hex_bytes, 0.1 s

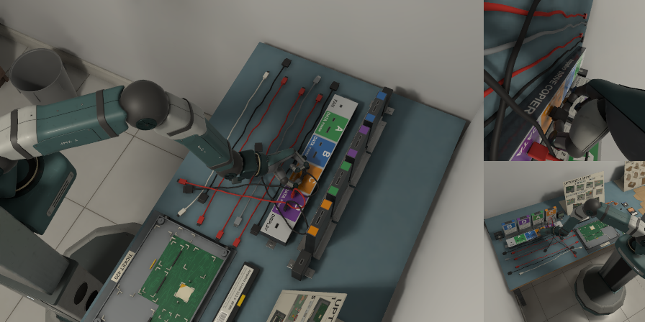R 75 1377 627, 73 52 -45, 51 2 86, 8, tips 21 30 107, 22 61 107, 6 45 63. Base. Camera 1431, -7 89 45, 100 7 0

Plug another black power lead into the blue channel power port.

7FB7FC801800800800FFF8077F3805800800800800800800800800800
